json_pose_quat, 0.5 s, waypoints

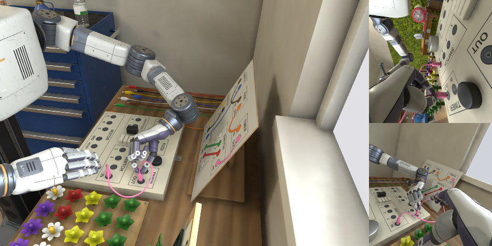R 463 -207 188, 4 56 -83, 67 60 44, 96, tips 15 -12 123, 21 106 124, 4 106 125, -13 107 122, -28 104 102. L 550 -51 73, 13 -72 -69, 93 33 -17, 0, tips 15 -38 123, 17 -56 124, 6 -43 72, -10 -40 64, -22 -39 58. Base. Camera 850 -546 661, -26 76 -60, 94 34 2
{"right": {"position": [0.463, -0.207, 0.188], "rotation": [0.087, -0.348, -0.890, -0.283], "gripper": 0.096, "thumb": [0.015, -0.012, 0.123], "index": [0.021, 0.106, 0.124], "middle": [0.004, 0.106, 0.125], "ring": [-0.013, 0.107, 0.122], "little": [-0.028, 0.104, 0.102]}, "left": {"position": [0.550, -0.051, 0.073], "rotation": [0.271, 0.502, 0.769, -0.290], "gripper": 0.000, "thumb": [0.015, -0.038, 0.123], "index": [0.017, -0.056, 0.124], "middle": [0.006, -0.043, 0.072], "ring": [-0.010, -0.040, 0.064], "little": [-0.022, -0.039, 0.058]}, "base": [0.000, 0.000, 0.000]}

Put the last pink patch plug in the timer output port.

{"right": {"position": [0.463, -0.207, 0.187]}, "left": {"position": [0.553, -0.050, 0.065], "rotation": [0.270, 0.502, 0.769, -0.290], "thumb": [0.016, -0.052, 0.119], "index": [0.018, -0.044, 0.120], "middle": [0.006, -0.044, 0.066], "ring": [-0.010, -0.041, 0.058], "little": [-0.021, -0.040, 0.053]}}
